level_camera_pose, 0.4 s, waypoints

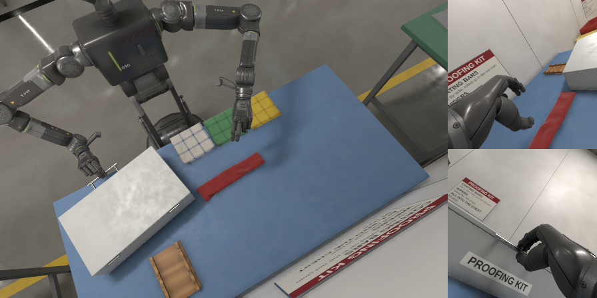R -603 1047 320, 58 48 -66, 32 -88 -36, 0, tips 15 38 123, 23 54 125, 6 54 124, -10 40 63, -21 39 57. L -11 921 448, -13 88 -46, 4 47 88, 60, tips 15 -9 124, 24 -84 125, 6 -84 125, -10 -40 66, -22 -39 59. Base. Camera 2019, -6 92 38, 100 6 0
R349762330558548434532412464000t500500500i500500500m500500500r500500500l500500500 L497730362487588454504547588060t500500500i500500500m500500500r500500500l500500500 B500500500

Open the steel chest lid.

R349761330558547434531412465000t503529486i496482492m499485492r500500495l500500497 Ll501500500
